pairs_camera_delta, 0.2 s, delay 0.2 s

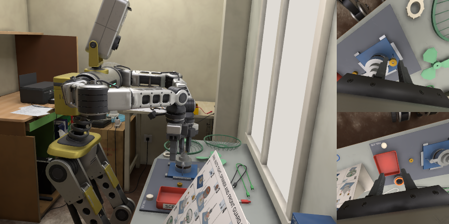R 18 149 1046, -4 97 24, 10 -24 97, 45. L 73 173 1332, -4 97 25, 76 -13 63, 28. Base. Camera 579, 4 -97 -25

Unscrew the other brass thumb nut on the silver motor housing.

R: position x=+0 y=+0 z=+0 | L: rotation rx=+1.5 ry=-31.5 rz=-8.1 grip=-14 | base forward=+0 left=+0 turn_left=+0.0
